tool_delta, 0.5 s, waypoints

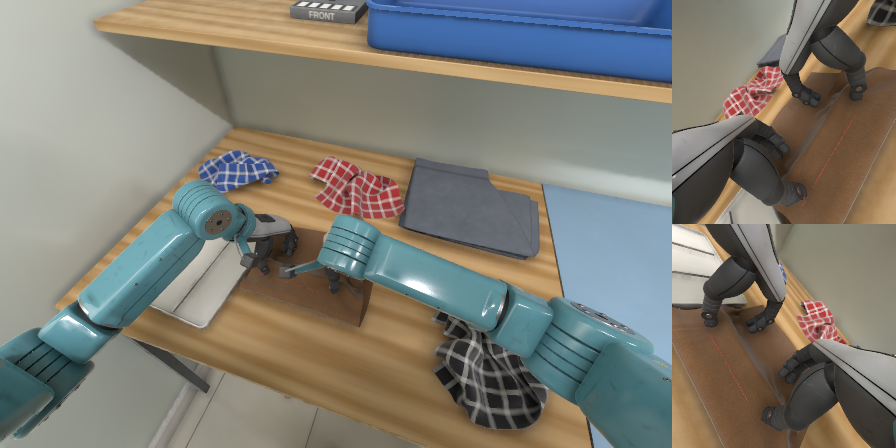R -4 516 319, -3 99 -10, -1 10 100, 47, tips 15 16 124, 21 78 125, 4 78 125. L -122 518 357, -4 99 -10, -59 -10 -80, 48, tips 15 -15 125, 21 -78 125, 4 -78 125. Base. Head 9 49. Camera 1323, 0 75 66, 100 0 0

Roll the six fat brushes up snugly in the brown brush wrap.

R501499499500500500512t500492500i500508500m500508500 L500500498501500500511t500507500i500492500m500493500 B500500500
